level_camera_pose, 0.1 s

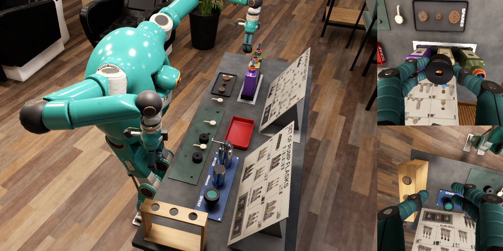R -106 774 658, 0 100 0, 5 0 100, 36, tips 0 -27 145, 12 26 147, -12 26 147. L 303 813 1447, -1 100 -3, 33 3 94, 34, tips 0 26 145, 12 -24 146, -12 -26 146. Base. Camera 1866, 0 69 73, 100 0 0
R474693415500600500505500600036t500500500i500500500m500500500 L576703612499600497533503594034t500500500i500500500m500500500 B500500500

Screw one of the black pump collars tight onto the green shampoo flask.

L583697620500600498499502600019t500481494i500516495m500516495
